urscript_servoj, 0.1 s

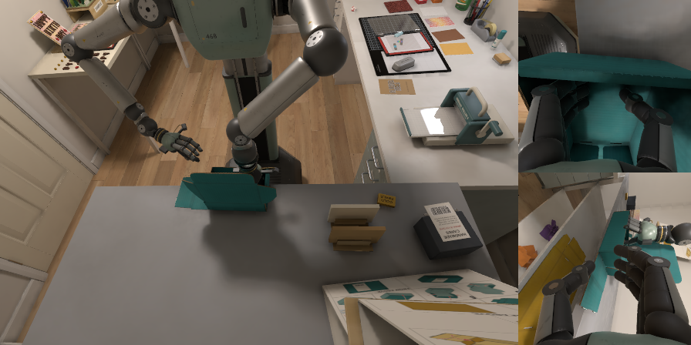R joints 17 78 -81 116 14 24 38, 357 -180 873, 43 85 -31, 12 28 95, 28, tips 0 -23 145, 23 22 146, 0 22 147, -23 22 147. L joints 95 11 -126 92 -54 4 -12, 498 60 840, 0 0 -100, 100 -4 0, 45, tips 0 32 144, 23 -30 146, 0 -31 146, -23 -31 146. Torso joints 787. Base. Camera 981 194 1666, -56 -12 -82, -5 99 -11
servoj([0.2909, 1.3610, -1.4140, 2.0178, 0.2496, 0.4121, 0.6547]) # right
rq_move(199) # right
set_thumb([0.000, -0.023, 0.145]) # right
set_index([0.023, 0.022, 0.146]) # right
set_middle([0.000, 0.022, 0.147]) # right
set_ring([-0.023, 0.022, 0.147]) # right
servoj([1.6519, 0.1990, -2.2056, 1.6099, -0.9459, 0.0614, -0.2034]) # left
rq_move(164) # left
set_thumb([0.000, 0.032, 0.144]) # left
set_index([0.023, -0.030, 0.146]) # left
set_middle([0.000, -0.031, 0.146]) # left
set_ring([-0.023, -0.031, 0.146]) # left
set_torso([0.787])
set_base([0.000, 0.000, 0.0000])

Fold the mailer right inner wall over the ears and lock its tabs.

servoj([0.2734, 1.3112, -1.4164, 1.9520, 0.2756, 0.4448, 0.6558]) # right
rq_move(198) # right
set_thumb([0.000, -0.024, 0.145]) # right
servoj([1.6301, 0.1965, -2.2164, 1.5978, -0.9279, 0.0406, -0.2071]) # left
rq_move(196) # left
set_thumb([0.000, 0.027, 0.143]) # left
set_index([0.023, -0.027, 0.146]) # left
set_middle([0.000, -0.028, 0.146]) # left
set_ring([-0.023, -0.028, 0.146]) # left
set_torso([0.786])
set_base([0.000, 0.000, -0.0005])
